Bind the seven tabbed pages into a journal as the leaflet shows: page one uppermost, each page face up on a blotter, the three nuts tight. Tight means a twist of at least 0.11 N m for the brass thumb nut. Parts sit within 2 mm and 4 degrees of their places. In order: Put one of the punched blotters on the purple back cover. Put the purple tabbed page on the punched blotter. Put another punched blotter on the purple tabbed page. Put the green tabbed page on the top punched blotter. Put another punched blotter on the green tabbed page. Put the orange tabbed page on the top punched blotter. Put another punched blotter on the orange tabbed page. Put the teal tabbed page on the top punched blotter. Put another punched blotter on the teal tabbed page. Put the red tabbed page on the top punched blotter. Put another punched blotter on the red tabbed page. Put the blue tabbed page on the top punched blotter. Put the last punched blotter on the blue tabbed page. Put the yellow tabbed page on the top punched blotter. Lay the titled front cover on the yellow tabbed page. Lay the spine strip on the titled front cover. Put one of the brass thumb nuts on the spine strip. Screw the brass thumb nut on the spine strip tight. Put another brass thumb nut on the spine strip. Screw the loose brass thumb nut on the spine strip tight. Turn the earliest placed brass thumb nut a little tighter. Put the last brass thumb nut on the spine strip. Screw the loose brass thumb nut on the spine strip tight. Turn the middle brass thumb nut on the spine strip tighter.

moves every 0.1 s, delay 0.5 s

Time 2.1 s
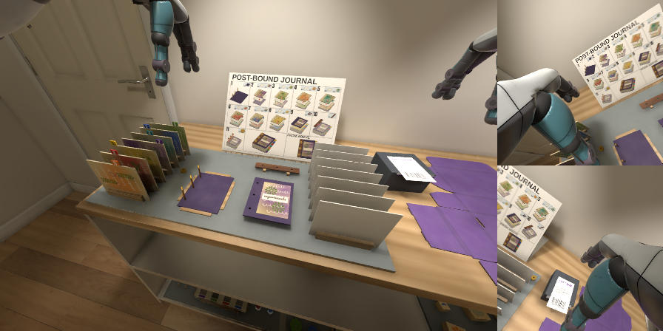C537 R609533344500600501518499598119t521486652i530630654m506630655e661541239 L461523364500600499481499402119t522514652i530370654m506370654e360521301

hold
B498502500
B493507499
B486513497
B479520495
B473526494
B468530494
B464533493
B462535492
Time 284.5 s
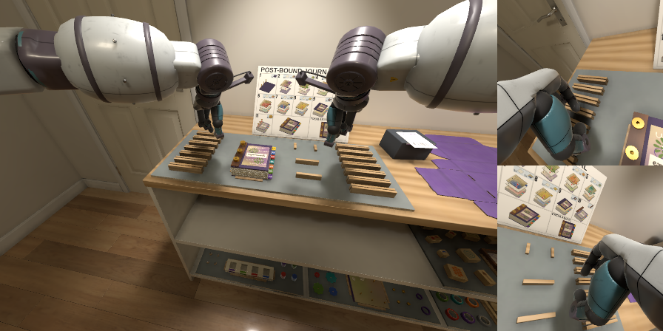C537 R565570368502600501560498580016t524533633i526584636m509554593e636505271 L472579391505600498564496423013t524465633i526419635m509446593e384512317

R544492482500487501500e517515455 L520512503499479501500e542496507
R531494487500491501500 L512515502499487500500e525505506
R520496493500494500500 L506515502499494500500e513509505
R510498497 L502513502500498500500e505508503
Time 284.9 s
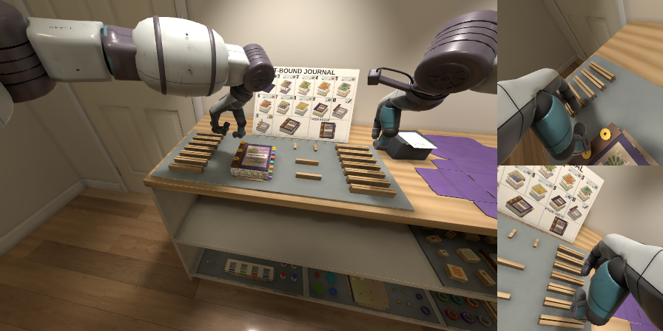C537 R589566358501600501539499592016t524533633i526584636m509554593e655514245 L485582393505600499593495464013t524465633i526419635m509446593e409509328

R503500499499499500500 L501509501
L501504500
R500500500500500500500
hold
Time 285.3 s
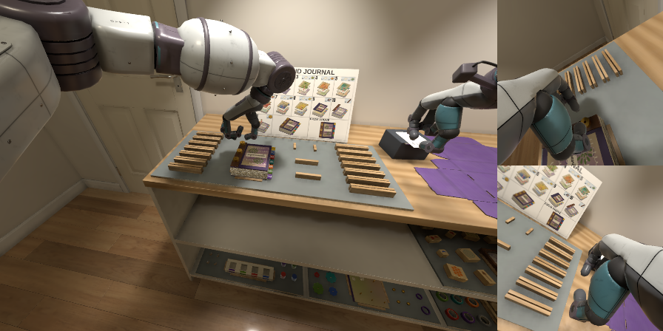C537 R608562351500600501521499598016t524533633i526584636m509554593e663521226 L493587395505600500600495494013t524465633i526419635m509446593e426506331

hold
L500501500t500499500i500501500
L500502499t500495500i500505500
L500502499
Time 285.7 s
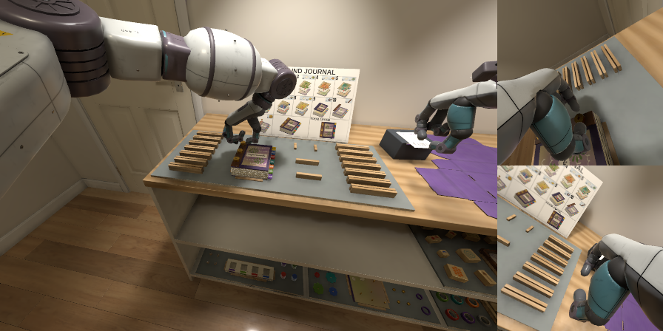C537 R611562350500600500518500598016t524533633i526584636m509554593e664522224 L494590395505600500600495496013t524465633i526419635m509446593e428509332

Li500505500
Lt500503500i500505500
Li500505500
Lt500501499i500501499
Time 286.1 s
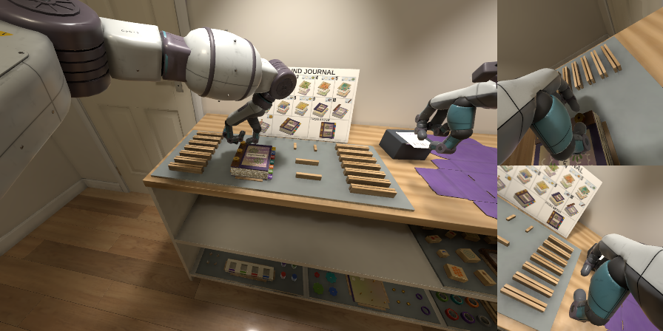C537 R611562350500600500518499598016t524533633i526584636m509554593e664522224 L494590395505600500600495496013t524465633i526419635m509446593e428509332

L500500500500504500500t501497499i501502498m500500498
L500500501500525500500t501494498i501504497m500501496e485493496
L499500502500547500500t501494498e467487490
R499499499 L498498502500559500500t500494498i501506498m500500496
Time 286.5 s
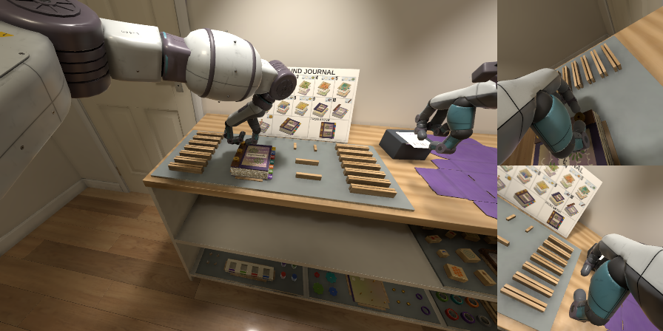C537 R611562350500600500518500598016t524533633i526584636m509554593e664522224 L494591395505600500600495496007t524462633i526424635m509446593e428509332

L498498502500562500500t500495499i501506498m500500496e447493484
L499498502501562499500t500495499m500500496e442497481
L500499502501561498500t500494499i501507498m500500496e444504481
L500499502501556498500i501507497m500500496
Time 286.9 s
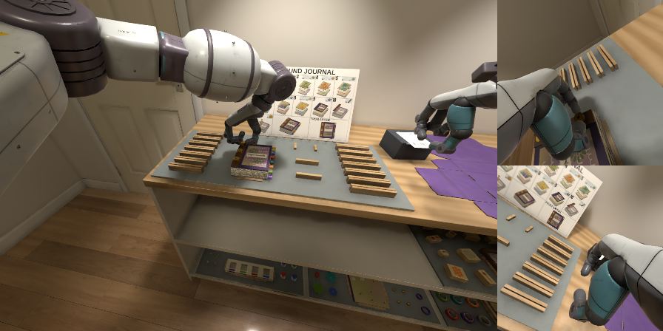C537 R611562350500600500518500598016t524533633i526584636m509554593e663522224 L494591395505600499598495482006t524462632i527426634m509446591e425508331

L500499501501551499500t500494498m500500496e457509483
L500499501500546499500i501508496m500500496e467505485
L501499501500541498500
L501499501500537498500m500499498e481512493
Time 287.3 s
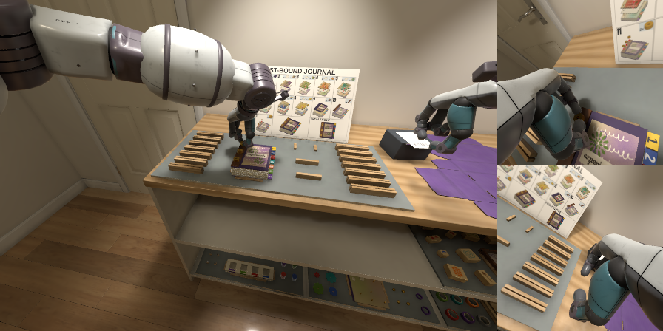C537 R611562350500600501518499598016t524533633i526584636m509554593e664522224 L494591396501600495550495414004t524460632i527427635m509446586e406505326

L500499501500535498500
L500499500500534498500
L500499500500534499500
Re500500500 L501499500500533499500e495540506
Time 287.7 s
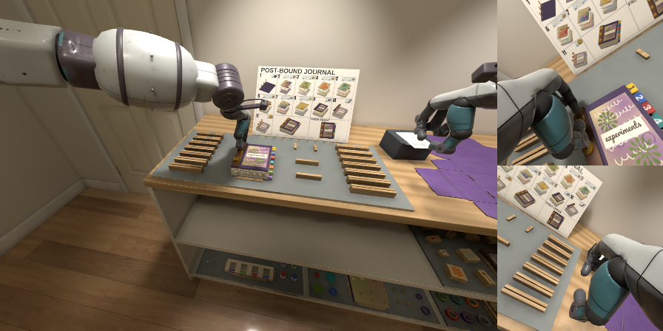C537 R611562350500600500518500598016t524533633i526584636m509554593e664522224 L494591397497600495477494403003t524460633i527427636m509446581e390508319

L501499500499534499500e498553508
L500500500499537499500e506559511
L501499500499540500500e517557513
L501500500500536500500e524548514
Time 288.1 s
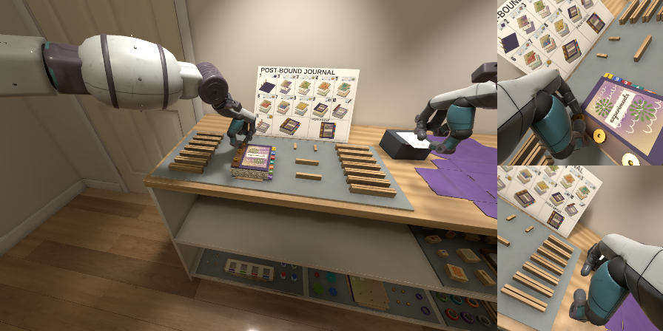C537 R611562350500600500518500598016t524533633i526584636m509554593e664522224 L494591397496600497432495427003t524460633i527427636m509445579e384514318

L501500500499521500500
L500499499499507500500
hold
hold
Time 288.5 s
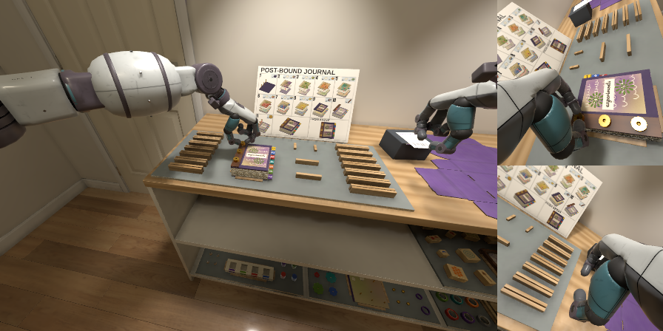C537 R611562350500600501518499598016t524533633i526584636m509554593e664522224 L495591397495600499405495469003t524460633i527427636m509445579e384533321

L500498500t501496499i501505497m500499500
L500497500500497500500t500499500i500501500m500499500
L499496500500483500500t500501500i500499500m500501500e487490494
L499496500500468500500m500501500e477484488
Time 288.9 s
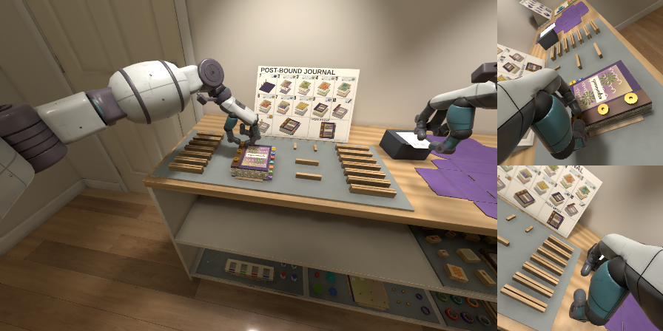C537 R611562350500600500518500598016t524533633i526584636m509554593e664522224 L495591397496600500400496503004t524460633i527427636m509445579e390546325

L498496500501461500500t500501499i500499499e478482488
L498498500501460499500t500502500e480483488
L498500500501461499500t500504500i499496500
L500501500501462499500i499494500m500500505e493484495
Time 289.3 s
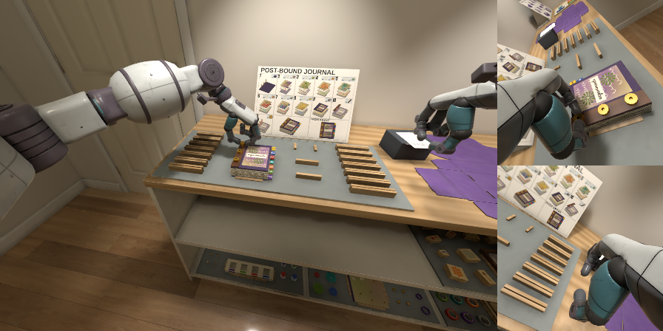C537 R611562350500600500518500598016t524533633i526584636m509554593e664522224 L495591397495600500400495501004t524460633i527426636m509444579e390545324

L500499500501462500500m500500507e499481498
L500499499501461500500t501500500i500498499m500499509
L500499499501461500500m500500508e510487505
L500501499501458500500t500499501m500500506
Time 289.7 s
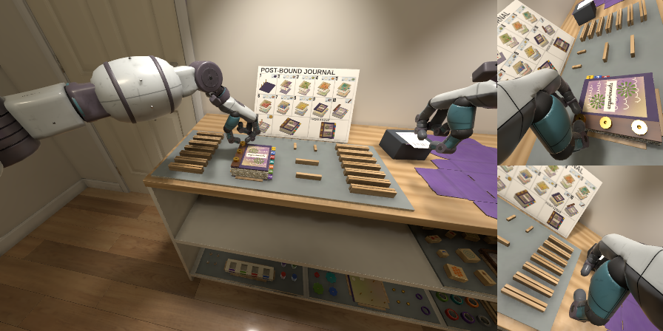C537 R611562350500600501518499598016t524533633i526584636m509554593e664522224 L494589397495600498412495453006t524461632i527425636m509445579e382538320

L499501499500454501500m500500504e526487513
L500500498500450501500
L500500499501445501500e544490520
L501504498500440501500m500500501
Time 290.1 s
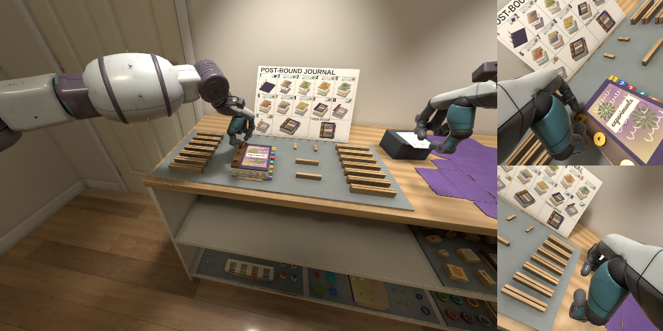C537 R611562350500600500518500598016t524533633i526584636m509554593e664522224 L494589397498600495450495413012t524464633i526419636m509446586e381532319

L501503499500438502500e557500522
L502504498499438502500e561485518
L502503497499439503500e564462512
Re500501500 L502500498499444503500e560454505
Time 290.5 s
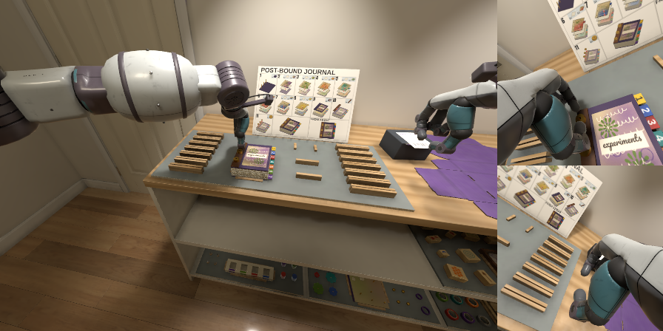C537 R611562350500600500518499598016t524533633i526584636m509554593e664522224 L494589396502600494513494401011t524464633i526420635m509445592e390528324

L501499499499465502500e539469501
hold
L499499500500498501500
hold
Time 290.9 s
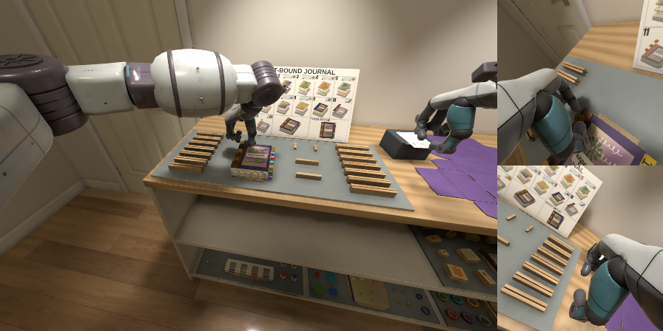C537 R611562350500600500518500598016t524533633i526584636m509554593e664522224 L494591395506600497584493446011t524464634i526420635m509445593e410526332

hold
Lt500498499i500502500
Lt500496499i500505500
Lt500496500
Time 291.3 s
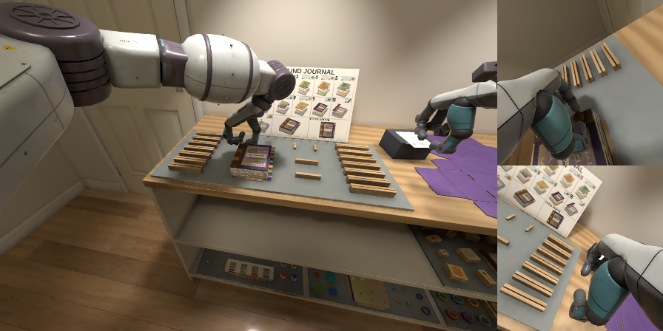C537 R611562350500600500518500598016t524533633i526584636m509554593e663522224 L494591395506600500600494496011t524464634i526420635m509445593e426513333

Lt500497500i500505500
Lt500502500i500505500
Lt500501499i500501499
Lt501498498i501502498m500500498
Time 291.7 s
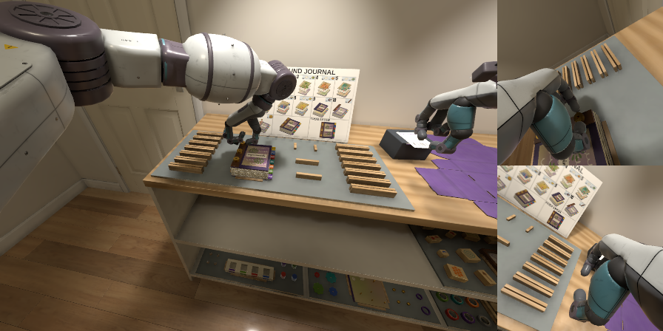C537 R611562350500600500518500598016t524533633i526584636m509554593e664522224 L494591395505600500600495496010t524463633i526420635m509445593e426513333

Lt501494498i501504497m500501496
L500500501500505500500i501505497
L499500502500527500500t501494499i501507498m500500496
L498499502500549500500m500500496e464488490
L498499501500560500500m500500496
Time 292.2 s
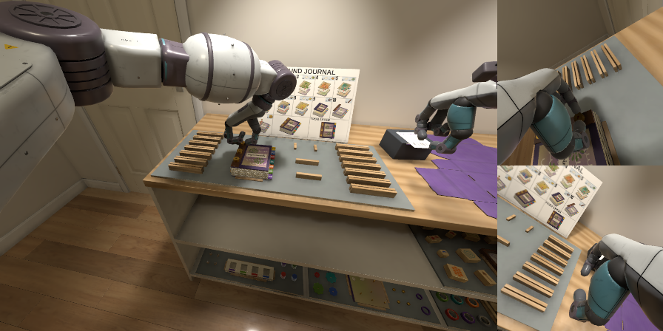C537 R611562350500600500518500598016t524533633i526584636m509554593e664522224 L494591395505600500600495496006t524462633i527425635m509445593e426513333

L499499502500562500500m500500496e448491483
L500500503500562499500t500493498i501507497m500500496
L500499502501560499500e445504480
L500500502501555498500m500500496
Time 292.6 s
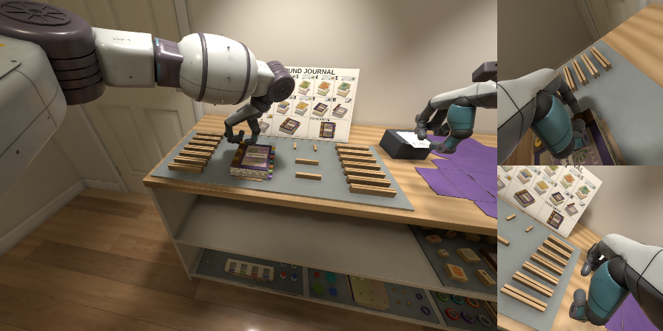C537 R611562350500600500518500598016t524533633i526584636m509554593e663522224 L494591395504600498596495471003t524459632i527426635m509446588e423512332

L500500502500550498500e461506483
L501500501500545498500e470505486
L501500501500540498500m500498498
L501500501500537498500
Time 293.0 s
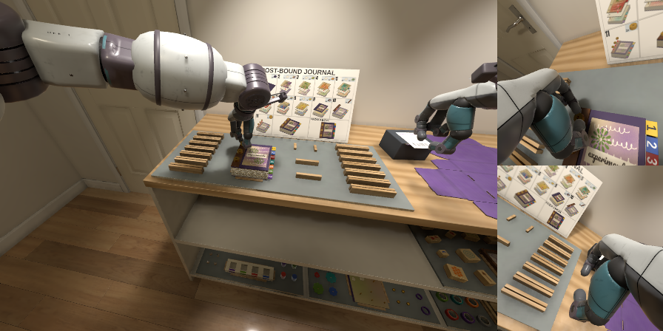C537 R611562350500600500518499598016t524533633i526584636m509554593e664522224 L494591396500600494538495408003t524459633i527426636m509446583e404509326

L501500501500535498500e487514496
L501500501500534499500
L501500500500534499500
Re500501500 L501500500499534499500e498536506
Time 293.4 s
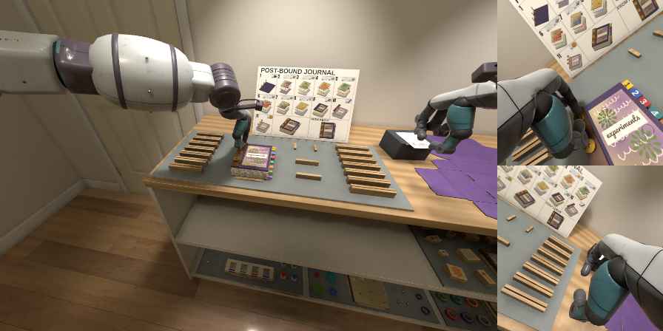C537 R611562350500600501518499598016t524533633i526584636m509554593e664522224 L494591397497600495469495405003t524459633i527426636m509446580e388512320

L502500500499535499500e502551509
L501500500499538499500e510557512
L501500500499540500500e522556515
L501500499499533500500e524544513
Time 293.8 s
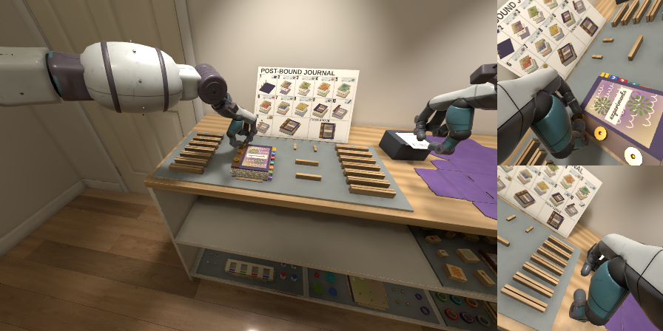C537 R611563350500600501518499598016t524533633i526584636m509554593e664522224 L494592397495600498426495433004t524459633i527426636m509444578e383518318

L501500499499518500500
L501500499
hold
hold
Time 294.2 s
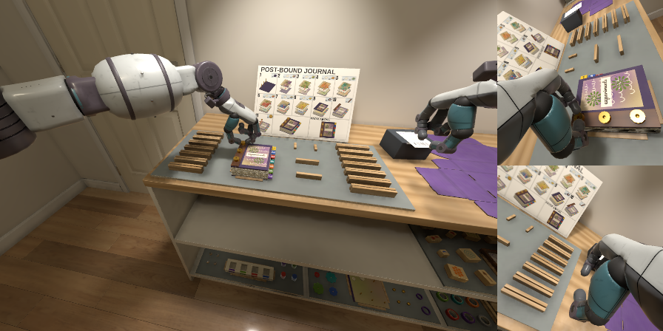C537 R611561349500600500518500598016t524533633i526584636m509554593e664521223 L495590397495600500402495480004t524459633i527426636m509444578e384534321

L501499500t501497499i501504498
L500498500499497500500t500499500i500501500
L500497500500483500500t500501500i500499500e489490495
Re500504502 L499496500500468500500
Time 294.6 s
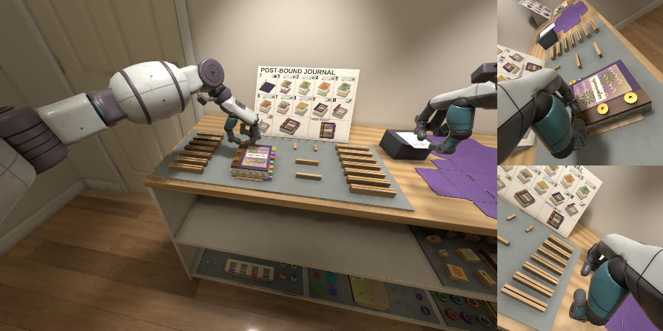C537 R611562350500600500518500598016t524533633i526584636m509554593e664521224 L495591397495600501400495503004t524459633i527426636m509444578e390546325

L498496500500461499500t500501499i500499499
L498498500501461499500i500498500e481484489
L498499500501462499500t500505500i499495500
L499499500501462499500t500503500i499494499m500501506e491482494
L499500500501462500500i500496499m500503509e498481498
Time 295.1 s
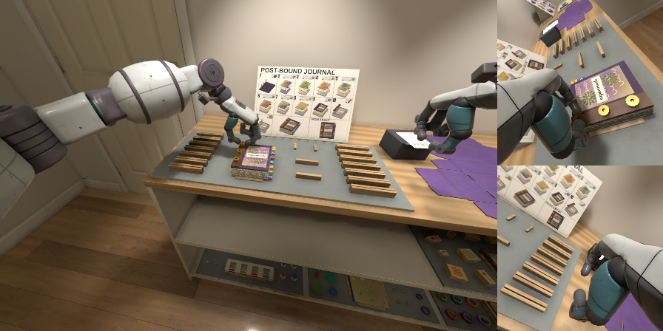C537 R611562350500600500518500598016t524533633i526584636m509554593e664521223 L495591397495600500400495493005t523460634i527426637m509444578e388545324

L499500499501461500500t501500500i500499499m500501510
L500500499501460500500m500500508e510486505
L499500499501458500500m500499506
L499499500501454501500e525490513
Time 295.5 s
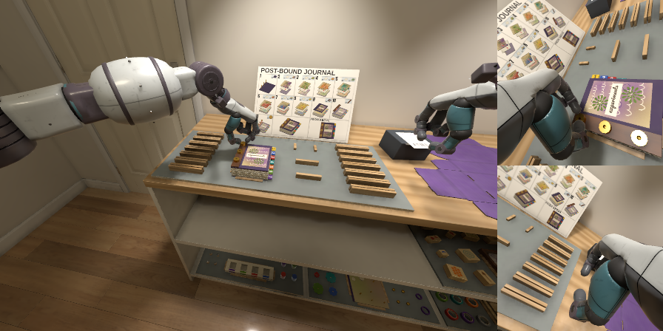C537 R611562350500600500518500598016t524533633i526584636m509554593e664522224 L495590397496600497419495442008t523462633i526423636m509444578e381538320

L500501499500450501500e534491517
L500502499500445501500
L500502498500441502500e552495522
L501503498499439502500
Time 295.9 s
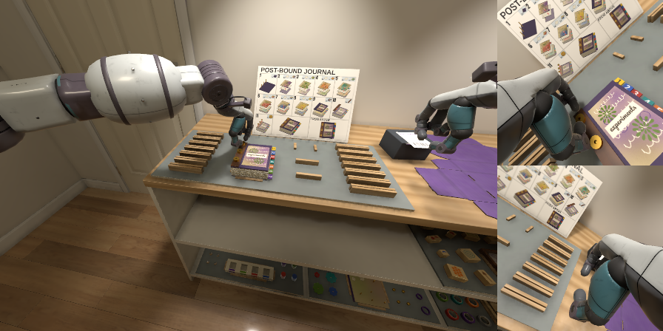C537 R611562350500600500518500598016t524533633i526584636m509554593e664522224 L494590396499600495463495407011t524464633i526419635m509446589e382531320

L502503498499438502500e560485518
Re500501500 L502505497499438502500e563463512
Re500500500 L502500498499444503500e559453505
L501498499499465503500e540470502
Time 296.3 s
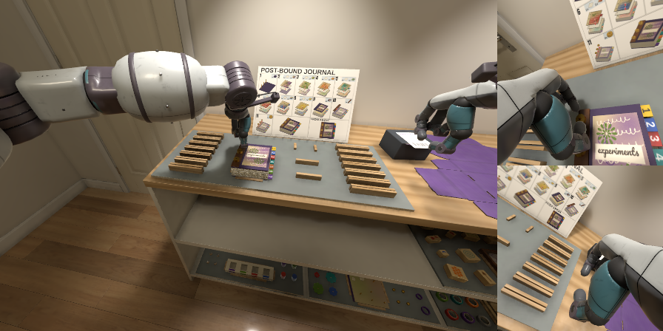C537 R611562350500600500518500598016t524533633i526584636m509554593e664522224 L494590396503600495533494406011t524464633i526419635m509445592e394529326

L500499500499487502500
hold
hold
hold
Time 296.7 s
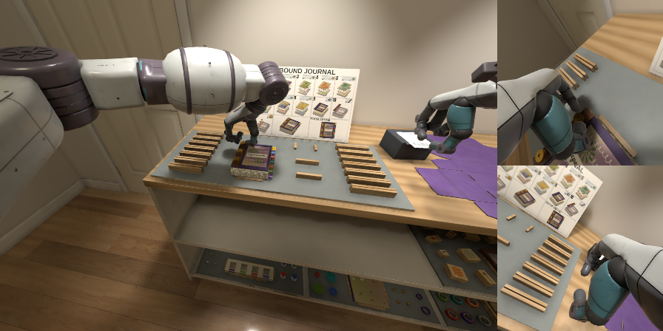C537 R611562350500600500518500598016t524533633i526584636m509554593e664522224 L494592395507600498594493466011t524464633i526419635m509445593e416522333

L501499500500500500500t500501500
Lt500497500i501503500
Lt500496500i501505500
hold
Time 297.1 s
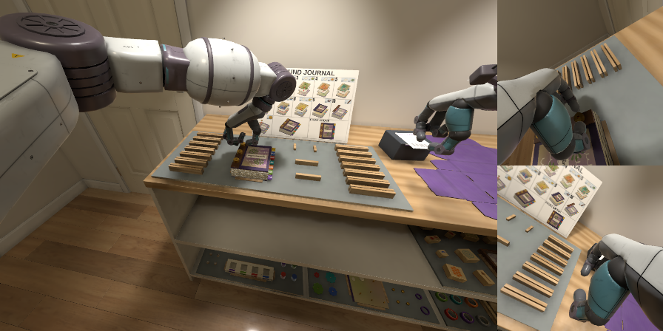C537 R611563350500600500518500598016t524533633i526584636m509554593e664523224 L494592395505600500600495496011t524464633i526419635m509445593e426516334

Li500505500
Lt500503500i500504500
Li500501500
Lt500499499i500501499
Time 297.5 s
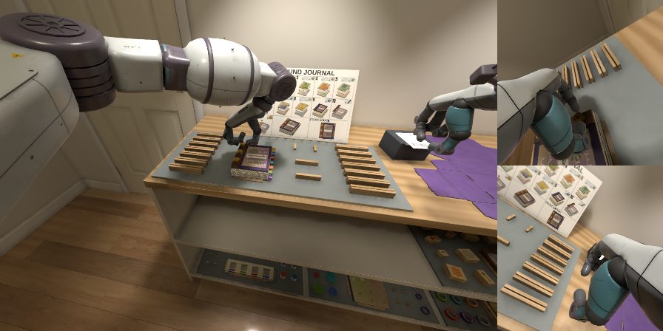C537 R611563350500600500518500598016t524533633i526584636m509554593e664523224 L495592395505600500600495496011t524464633i526420635m509445593e426516334

Lt501495498i501503498m500500496
Lt501493498i501505497
L500500500m500500496
L499500501500515500500t500494499i501506498m500500496
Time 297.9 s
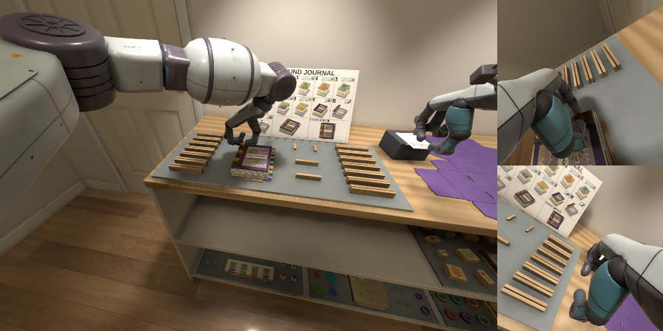C537 R611563350500600500518500598016t524533633i526584636m509554593e664523224 L495592395505600500600495496006t524461633i527425635m509445593e426516334

L499500502500539500500m500500496e474487492
L498500502500556500500i501507498m500500496
L498499502500561500500m500500496e449489484
L499500503500562499500i501507497m500500496
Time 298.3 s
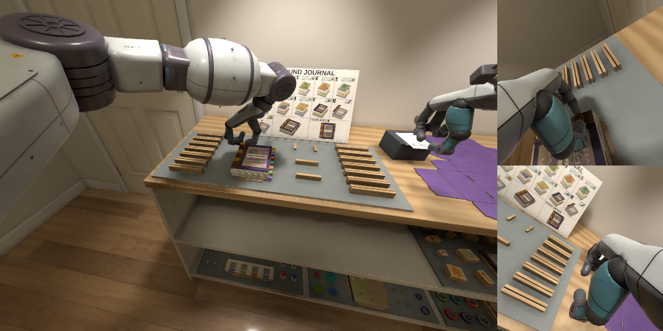C537 R611563350500600500518500598016t524533633i526584636m509554593e664523224 L494592395505600499600495496005t525461632i527426635m509445589e426516334

L500500503500562499500e444503481
L500500502501558498500t500494498m500500497
L500500502501552498500e456508482
L500500502500548498500e466504484
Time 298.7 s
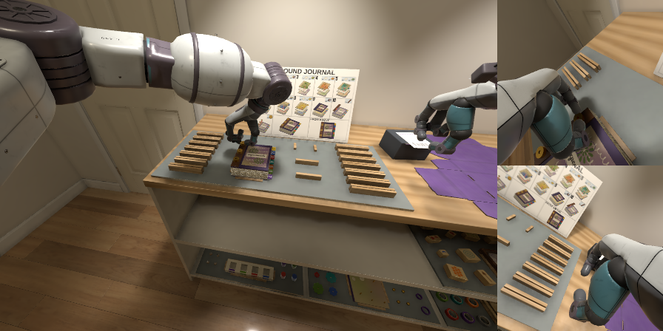C537 R611562350500600500518500598016t524533633i526584636m509554593e664522224 L494591396503600497587496451004t524460633i527426635m509445585e417511331

L501500501500543498500
L501500501500539498500e479510491
L500500501500536498500
L501500501499535499500
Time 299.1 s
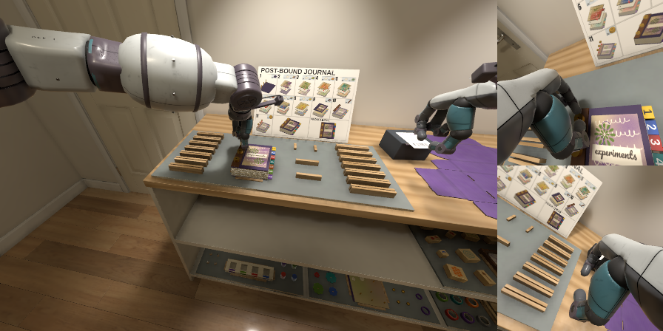C537 R611562350500600501518499598016t524533633i526584636m509554593e664522224 L494591397499600495518495402004t524460633i527427635m509445581e396512324

L500500501499535499500
L501500501499534499500e496529503
L501500501499534499500e502542508
L501500500499537499500e508553511
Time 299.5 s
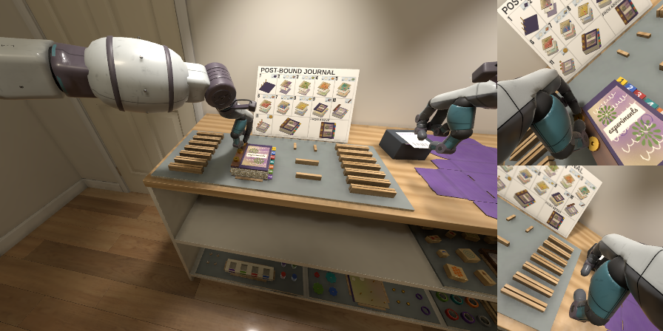C537 R611562350500600500518500598016t524533633i526584636m509554593e664522224 L494591397496600496456495410004t524460633i527427635m509445579e385514319

L501501500499539499500t501493497i502508496m500499499e516558513
L501501500499538499500e524551514
L501501500499525500500e520531510
hold
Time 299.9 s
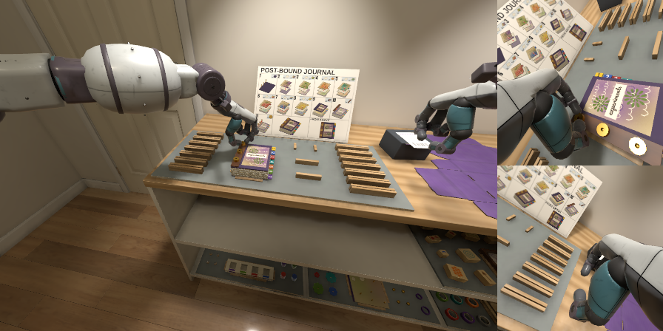C537 R611562350500600500518499598016t524533633i526584636m509554593e664522224 L494591397495600498418495443004t524460633i527427636m509445579e382523319

hold
hold
L500500499t500495498i500506497
L500499500499497500500t500498499i500502499
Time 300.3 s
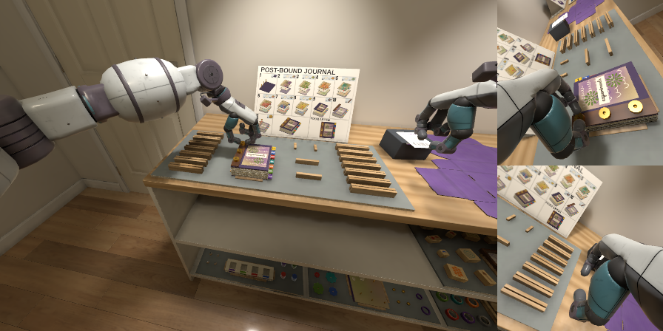C537 R611562350500600500518500598016t524533633i526584636m509554593e664522224 L495590397496600501400496494004t525460633i527427636m509444579e388544324

L499498500499483500500t500501500i500499500e488490494
L499496500500468500500
L498495500501461500500t500501500i500499500
L498497500501461499500t500502500i500499500e482484490
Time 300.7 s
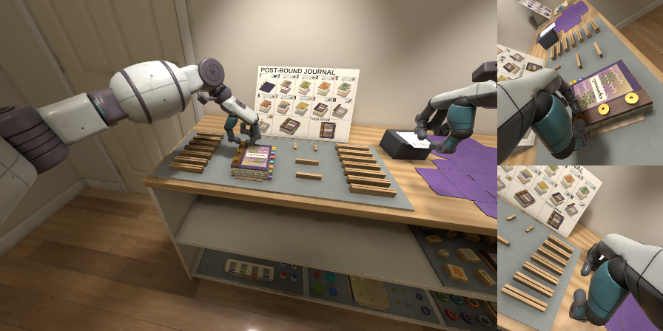C537 R611562350500600500518499598016t524533633i526584636m509554593e664522224 L495591397495600501400495503004t525460633i528427636m509444578e390546325

L499499500501462499500t500504500i499495500m500501503
L500500500501462499500i499493500e491481494
L499500500501462499500t500501501i499495500m500500507e497479497
L499499499501461499500m500501509
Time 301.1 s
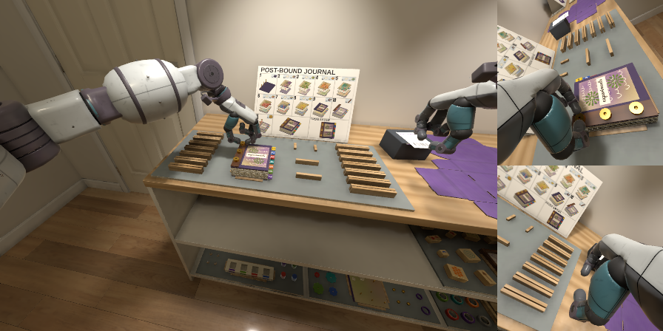C537 R611562350500600500518500598016t524533633i526584636m509554593e664522224 L495590397494600499402494479005t524461633i527426636m509444578e386543323

L500498499501460500500m500501509
L500500499501458501500m500500506e516492509
L500500500501454501500m500500504
L500500499500450501500e532490516
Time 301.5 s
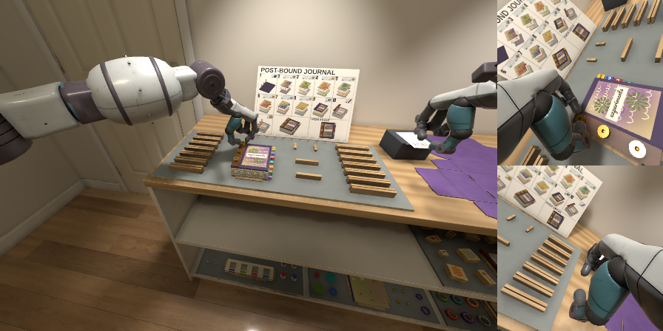C537 R611562350500600500518500598016t524533633i526584636m509554593e664522224 L494590397496600496428494431010t524464633i526421636m509445581e381536319

L500500498500445501500
L500501498500441501500e552494522
L501504498500438502500
L502504498499438502500e559487518
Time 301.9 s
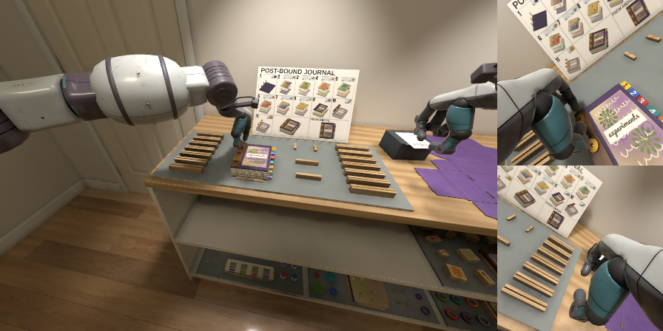C537 R611562350500600500518500598016t524533633i526584636m509554593e664522224 L494590397499600495478495403011t524464634i526419636m509446591e384532321

L503505497499439502500e562462512
Re500500500 L502500498499444503500e559453506
L501498499499465503500e539471502
hold
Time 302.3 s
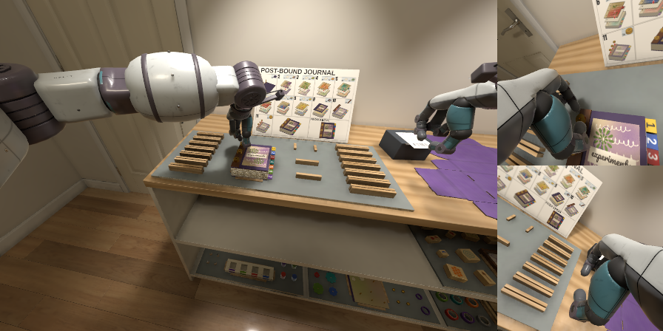C537 R611562350500600500518500598016t524533633i526584636m509554593e664522224 L494590396505600495552494415011t524464634i526419636m509446593e399529329

L499500500499498501500
hold
L501500500500500500500
L501500500t500499500i500503500
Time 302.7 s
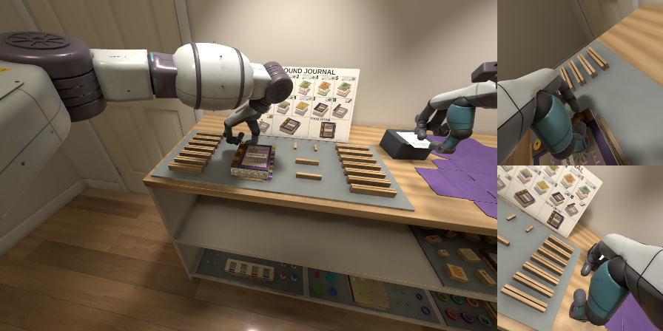C537 R611562350500600500518500598016t524533633i526584636m509554593e664522224 L494592395506600499599494485011t524464634i526419636m509446593e422518333

Lt500496500i501506500
hold
Lt500496500i501506500
Lt500502500i500506500
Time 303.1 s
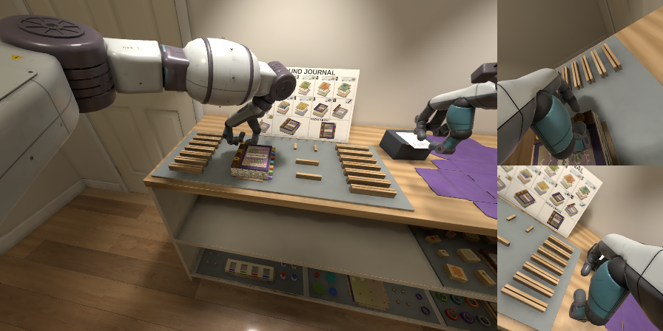C537 R611562350500600500518500598016t524533633i526584636m509554593e664523224 L494592395505600499600495496011t524464634i526419636m509446593e426516334

Lt500500499i500502499
Lt501497497i501504497m500500497
Lt501493496i501505496m500501496
L500500500500505500500
